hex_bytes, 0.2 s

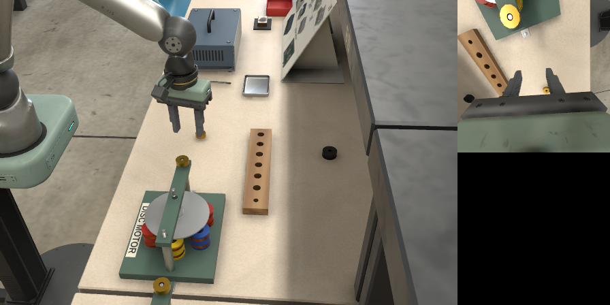R -118 642 868, 1 100 0, -94 1 33, 46. Camera 782, -3 64 77, 100 4 0

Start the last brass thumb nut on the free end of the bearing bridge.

6E583F8777FF8024C694A
